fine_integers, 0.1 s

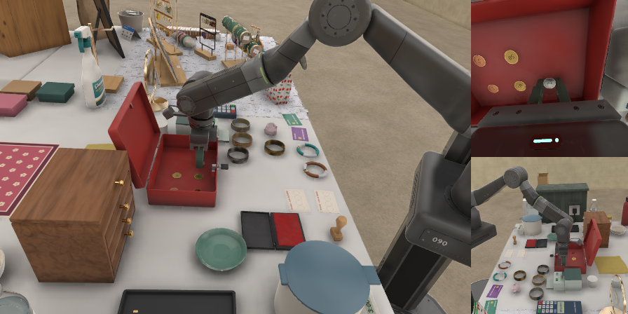R 147 -682 776, 0 0 -100, -88 -48 0, 24. Camera 779 -267 1347, -73 -35 -59, -48 87 8
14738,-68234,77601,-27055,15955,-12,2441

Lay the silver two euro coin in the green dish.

14776,-68172,77409,-27060,15943,0,143
